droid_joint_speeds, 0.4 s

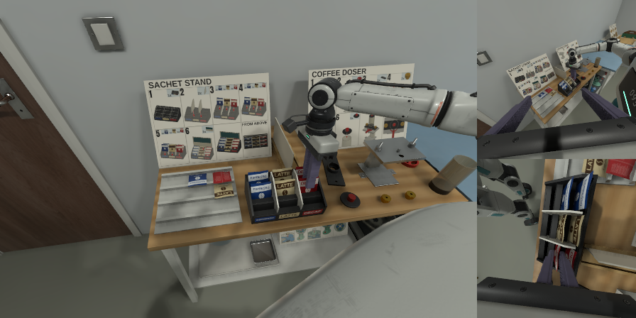R joints 63 77 -73 98 90 -89 134, 370 -437 84, -17 6 -98, 90 -40 -18, 14. L joints 68 45 -12 136 -76 89 25, 333 83 462, 34 -78 -53, -90 -43 7, 128. Torso joints 398. Base. Camera 139 -44 571, 60 -39 -70, -54 -84 0

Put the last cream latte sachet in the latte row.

[0.12, 0.01, 0.10, 0.07, 0.02, -0.18, -0.09, 0.89, 0.00, 0.00, 0.00, 0.00, 0.00, 0.00, 0.00, 0.00, 0.000, 0.000, 0.000, 0.000]
